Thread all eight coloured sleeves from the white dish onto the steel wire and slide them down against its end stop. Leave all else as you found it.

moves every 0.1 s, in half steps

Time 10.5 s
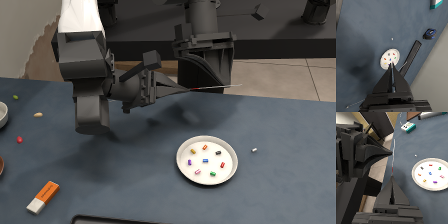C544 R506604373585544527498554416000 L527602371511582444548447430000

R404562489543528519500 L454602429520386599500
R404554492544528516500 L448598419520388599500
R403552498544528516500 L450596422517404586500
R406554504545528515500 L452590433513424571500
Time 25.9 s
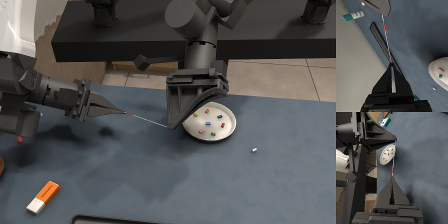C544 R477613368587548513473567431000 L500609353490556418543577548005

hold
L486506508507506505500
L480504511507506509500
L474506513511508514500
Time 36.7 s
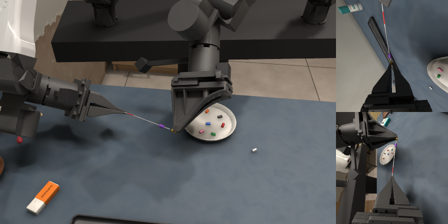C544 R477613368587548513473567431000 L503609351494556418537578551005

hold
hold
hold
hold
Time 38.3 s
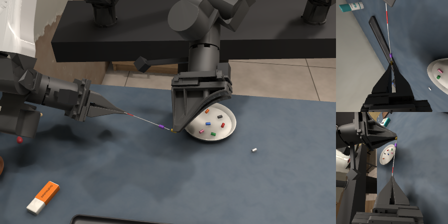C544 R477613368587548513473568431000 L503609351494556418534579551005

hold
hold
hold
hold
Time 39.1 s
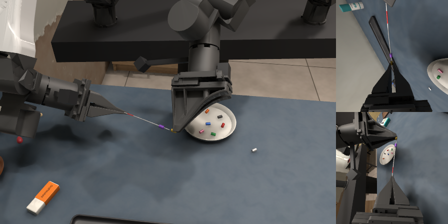C544 R477613368587548513473568431000 L503609351494556418534579551005

R498502504500498500500
R498502504497498500500
hold
R500502503500498500500
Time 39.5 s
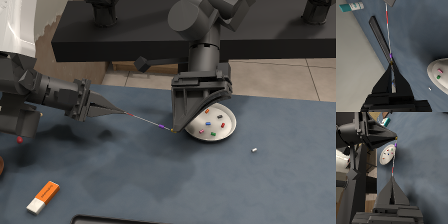C544 R477613368587548513473567431000 L503609351494556418534579551005

R500502503501500502500
hold
hold
hold
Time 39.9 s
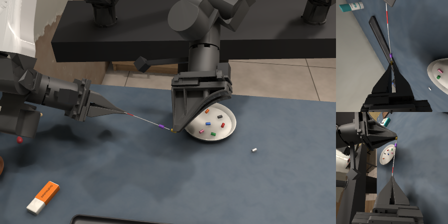C544 R477613368587548513473567431000 L503609351494556418534579551005

hold
hold
hold
hold
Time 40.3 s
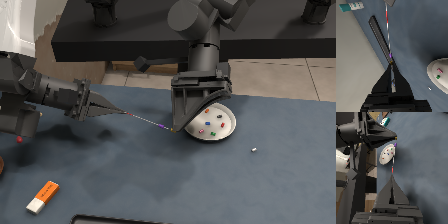C544 R477613368587548513473567431000 L503609351494556418534579551005

hold
hold
hold
L496482495498498507500
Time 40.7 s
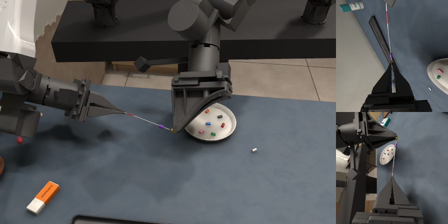C544 R477613368587548513473567431000 L503609351494556418534579551005

L493482498499500508500
L488484502500502510500
L484484503502506512500
L479486506504508512500
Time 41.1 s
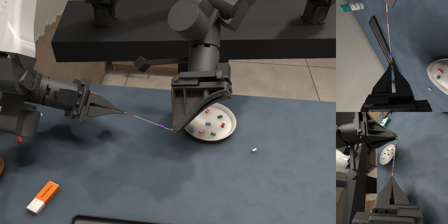C544 R477613368587548513473567431000 L502609351493557418534579551005

L478486507504508512500
hold
L484484505
hold
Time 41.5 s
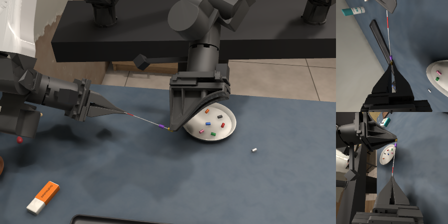C544 R477613368587548513473567431000 L501609352490558419534578552005

hold
hold
hold
hold
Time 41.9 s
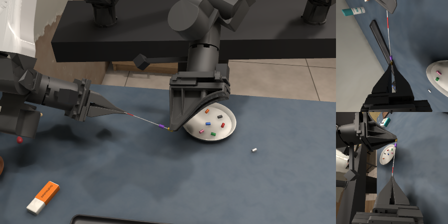C544 R477613368587548513473567431000 L501609352490558419534578552005

hold
hold
hold
hold
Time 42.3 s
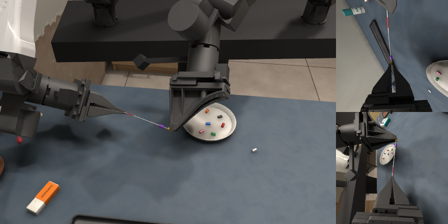C544 R477613368587548513473567431000 L501609352490558419534578552005

hold
L481480502502506512500
R500502503503500500500 L473478504501510514500
L467476506502512519500
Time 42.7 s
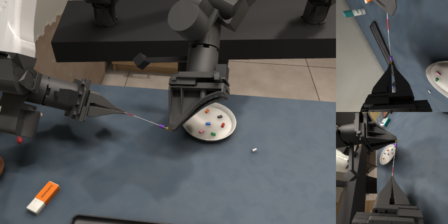C544 R477613368587548513473567431000 L500609353488558420534578552005

L462474507503514520500
L461474508502514522500
L462472507501514520500
hold
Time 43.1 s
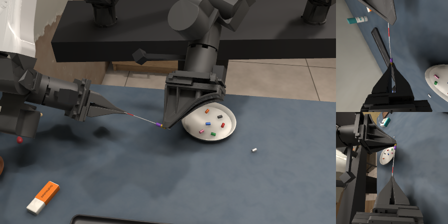C544 R477613368587548513473567431000 L497609354482560422534578552005

L476472502500508516521
hold
L483474498
hold
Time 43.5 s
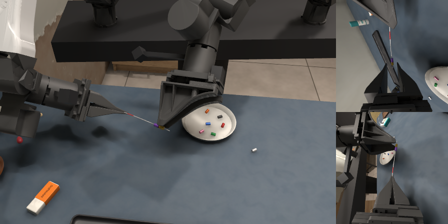C544 R477613368587548513473567431000 L496609355479560423533578553026

hold
L486474496
hold
hold
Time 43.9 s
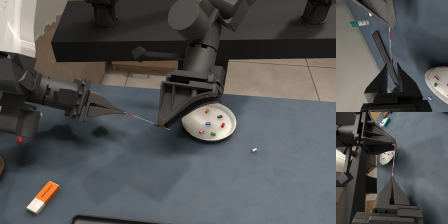C544 R477613368587548513473567431000 L496609355479561423533578553026

hold
hold
L514454502495500509500
L539440510494504502500
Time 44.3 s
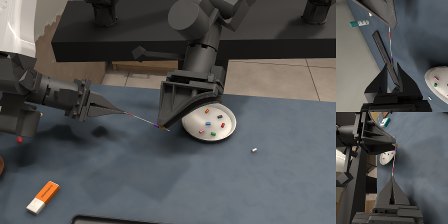C544 R477613368587548513473567431000 L497609355479561423533578553026

L561448518500524477500
L573462521507550448500
L575506527517574422500
L579560547529594402487
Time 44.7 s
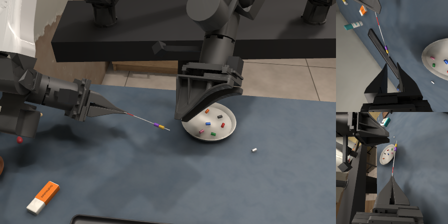C544 R477613368587548513473567431000 L506607356480566428556568547026

L578582566537608399500
L581592582542620399500
L591598591548626403500
L600592597550628409500
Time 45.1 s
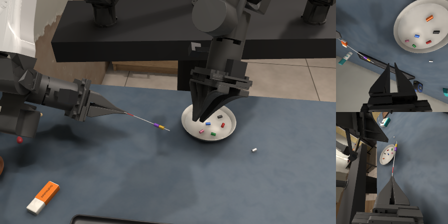C544 R477613368587548513473567431000 L515613361482582445593532517013

L600576589548622423500
L591560578544612439500
L579562570541594455500
L568570566538572464500
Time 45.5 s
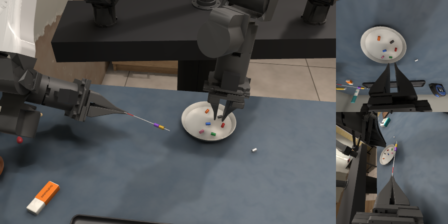C544 R477613368587548513473567431000 L526620370487593467597505475013

L551564554531550475500
hold
hold
hold
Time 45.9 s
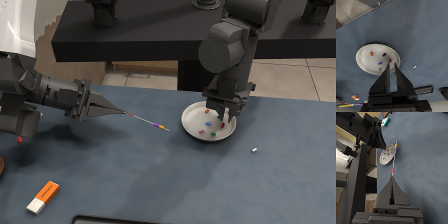C544 R477613368587548513473567431000 L530625373489596475592500461013

hold
hold
hold
hold
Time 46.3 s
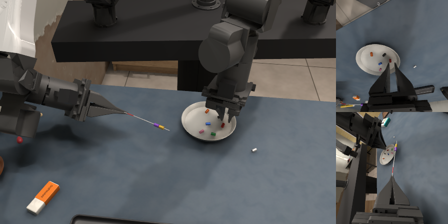C544 R477613368587548513473567431000 L530625373489596475592500460013

hold
hold
hold
L512524518
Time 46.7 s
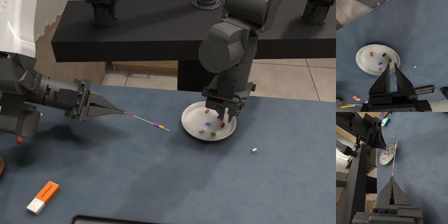C544 R477613368587548513473567431000 L530625373489596475592500460013

hold
hold
hold
hold
